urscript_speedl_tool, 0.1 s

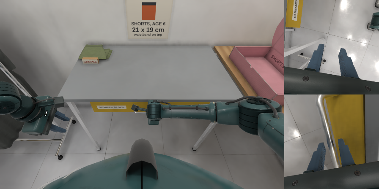R 52 603 412, 1 84 54, -1 -54 84, 28. L -284 441 251, 19 96 21, 0 22 -98, 32. Base. Head 0 48. Camera 1316, 0 74 67, 100 0 0

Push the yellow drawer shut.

speedl(in_tool([-0.002, 0.000, -0.075, 0.00, 0.00, 0.00]), a=5) # right
rq_move(190) # right
speedl(in_tool([0.000, 0.000, 0.000, 0.00, 0.00, 0.00]), a=5) # left
rq_move(181) # left
set_base([0.000, 0.000, 0.00])
set_head([0.00, 0.00])
